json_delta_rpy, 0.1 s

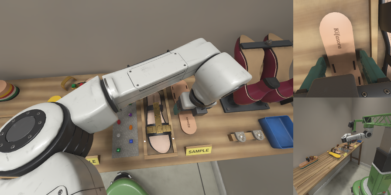R 689 197 24, 1 0 -100, -71 71 -1, 74. Base. Head 40 66. Camera 488 233 441, 31 26 -91, 64 -77 0

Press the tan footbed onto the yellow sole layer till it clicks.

{"arm": {"position": {"x": -0.4, "y": -0.1, "z": -2.9}}}
